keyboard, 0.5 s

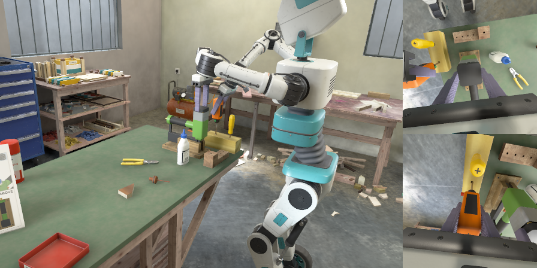R 103 480 1662, -36 91 21, -52 0 -86, 42. L 22 428 1535, 0 100 1, -52 0 -85, 59. Base. Camera 1429, 2 35 94, 100 -5 0

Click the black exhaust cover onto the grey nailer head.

R> f37 x10 L> x10
